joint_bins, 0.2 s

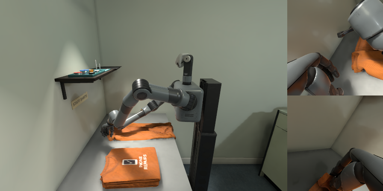R joints 49 6 -49 39 -18 -85 115, 719 -183 44, 28 -31 -91, 38 -83 40, 0, tips 15 38 124, 24 52 125, 6 53 126, -13 48 121. L joints 108 49 -142 97 25 -7 107, 637 117 117, -1 0 -100, -90 44 1, 25, tips 17 -26 123, 25 -67 125, 6 -67 124, -14 -68 121. Torso joints 686. Base. Camera 240 998 722, 13 -95 -29, -99 -13 -2

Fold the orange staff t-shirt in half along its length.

129 127 131 129 132 129 125 0 128 128 128 128 128 128 128 128 128 128 128 128 128 128 128 128 128 128 128 65 128 128 128 128 128 128 128 128 128 128 128 128 128 128 128 128
